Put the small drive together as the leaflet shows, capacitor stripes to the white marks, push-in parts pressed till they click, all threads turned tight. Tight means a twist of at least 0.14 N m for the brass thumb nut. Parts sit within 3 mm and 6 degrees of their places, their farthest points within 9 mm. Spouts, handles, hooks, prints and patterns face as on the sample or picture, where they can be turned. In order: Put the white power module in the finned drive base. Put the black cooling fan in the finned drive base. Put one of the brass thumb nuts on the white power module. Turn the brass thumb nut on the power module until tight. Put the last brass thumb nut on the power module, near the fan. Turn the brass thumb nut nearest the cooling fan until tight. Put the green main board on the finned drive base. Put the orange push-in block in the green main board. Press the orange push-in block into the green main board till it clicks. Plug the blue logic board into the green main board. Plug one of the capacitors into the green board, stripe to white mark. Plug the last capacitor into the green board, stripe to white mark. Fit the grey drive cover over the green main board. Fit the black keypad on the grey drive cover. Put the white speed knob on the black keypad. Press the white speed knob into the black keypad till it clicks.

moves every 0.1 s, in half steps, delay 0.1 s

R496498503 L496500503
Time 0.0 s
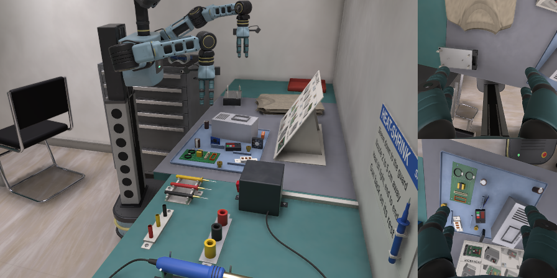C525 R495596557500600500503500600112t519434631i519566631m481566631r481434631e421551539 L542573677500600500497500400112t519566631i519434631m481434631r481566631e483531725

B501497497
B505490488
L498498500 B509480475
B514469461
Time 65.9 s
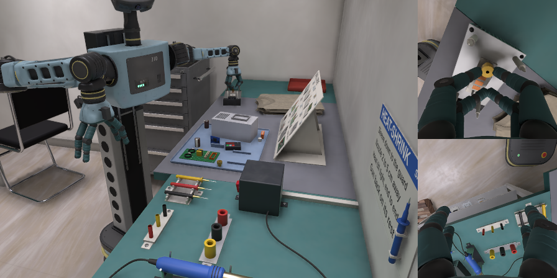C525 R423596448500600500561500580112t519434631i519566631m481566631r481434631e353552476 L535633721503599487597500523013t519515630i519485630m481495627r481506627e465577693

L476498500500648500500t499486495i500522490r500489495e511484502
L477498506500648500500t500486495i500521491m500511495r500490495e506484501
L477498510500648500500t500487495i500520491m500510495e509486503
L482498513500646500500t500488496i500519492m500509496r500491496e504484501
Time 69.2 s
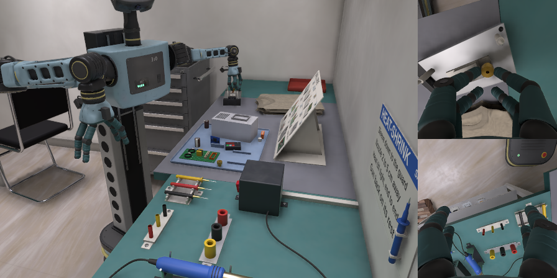C525 R423596448500600500561500580112t519434631i519566631m481566631r481434631e353552476 L537633723511599492553500584016t518516630i519484631m481488629r481512629e463579693

L486498490500614500500t500482493i500528486m500517491r500483491e512494500
L485498493500616500500t500483493i500527486m500515492r500485492e514488502
L485498494500598500500t500484493e513490502
L489498498500564500500t500485494i500526488m500514493r500486493
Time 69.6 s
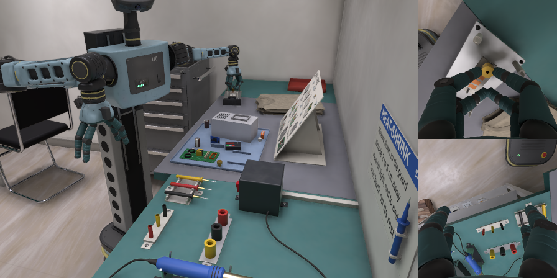C525 R423596448500600500561500580112t519434631i519566631m481566631r481434631e353552476 L536633721505599487591500540014t519515630i519485630m481495627r481505627e465578693

Li500524489m500512494r500488494
Lt500486494i500523489r500489494
Lt500487495i500522490m500511495r500490495
Li500521490m500510495
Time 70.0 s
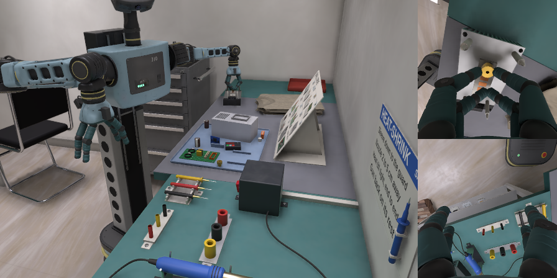C525 R423596448500600500561500580112t519434631i519566631m481566631r481434631e353552476 L534633721502599486599500514014t519515630i519485631m481494627r481506627e466577693

L498498498500504500500t500488496i500520491m500509496r500491496
L494498499500526500500t500489496m500508496r500492496
L490498500500552500500i500519492
L488498500500572500500i500518492m500507496r500493496
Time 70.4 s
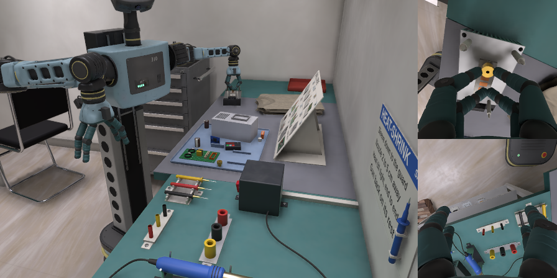C525 R423596448500600500561500580112t519434631i519566631m481566631r481434631e353552476 L534633721500599486600500503014t519516630i519485631m481494627r481506627e466576694

L488498500502578500500m500507497r500493497e506494501
L490498500500558500500t500489496i500517493
L494498499500534500500
hold
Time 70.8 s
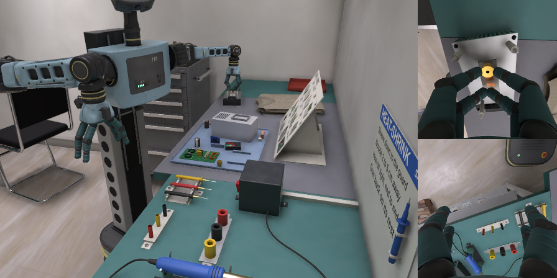C525 R423596448500600500561500580112t519434631i519566631m481566631r481434631e353552476 L532633721495599487595500469014t519516630i519485631m481494628r481506628e467575694

hold
Lt500490497m500506497r500494497
Li500516493
L496498501500514500500
L492498501500538500500t500491497i500515494m500505498r500495498
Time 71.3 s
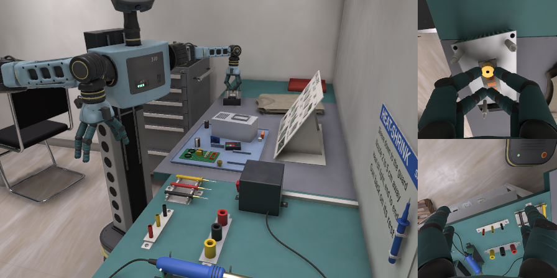C525 R423596448500600500561500580112t519434631i519566631m481566631r481434631e353552476 L532633721495599487594500467015t519516630i519485631m481494628r481506628e467575694

L490498504500564500500m500504498r500496498
L489498504500578498500t500492497i500514495m500503498r500497498e502492502
L489498506500570500500i500513495e498496498
L492498503500546500500m500503499r500497499
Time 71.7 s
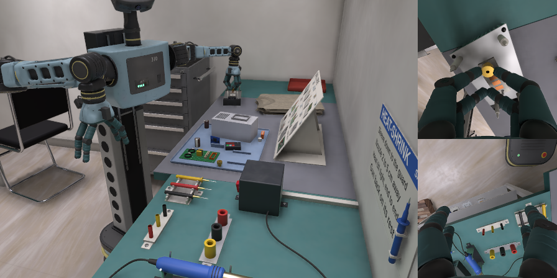C525 R423596448500600500561500580112t519434631i519566631m481566631r481434631e353552476 L531633722491599489576500435015t519516630i519485631m481494627r481506627e467574694

Li500514495
Lt500491497i500515494m500504498r500496498
hold
hold
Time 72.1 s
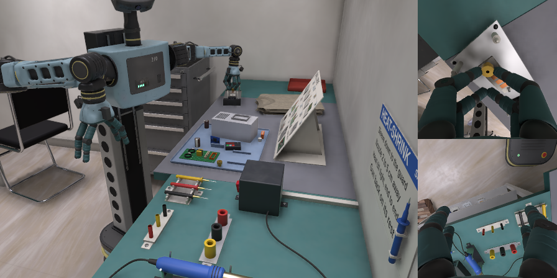C525 R423596448500600500561500580112t519434631i519566631m481566631r481434631e353552476 L530633722490599490569500428015t519516630i519485631m481494627r481506627e468574694

L494500501500526498500
L493500505500552498500
L491498508500574500500
L492498510502578500500e500492502
L493498507500560500500e502496502
